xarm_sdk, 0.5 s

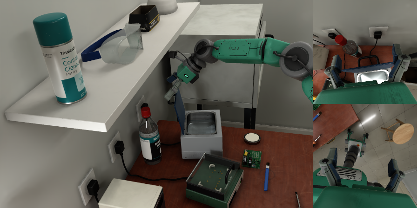R 385 -113 1162, 0 0 -100, 0 -100 0, 116. L 758 453 1054, 42 59 -68, 81 -58 0, 116. Base. Camera -214 966 1666, 77 -37 -52, -49 -87 -11
right.set_servo_cartesian([384.6, -113.2, 1161.8, -179.9, 0.1, 0.0])
right.set_gripper_position(850)
left.set_servo_cartesian([758.1, 453.5, 1054.3, 180.0, -46.9, 54.5])
left.set_gripper_position(850)
base.move(0.0, 0.0, 0.0)

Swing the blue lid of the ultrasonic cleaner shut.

right.set_servo_cartesian([385.0, -112.9, 1161.7, -180.0, 0.1, 0.0])
left.set_servo_cartesian([742.4, 434.1, 1022.8, 180.0, -46.9, 54.5])
base.move(-0.1, -0.1, 0.0)
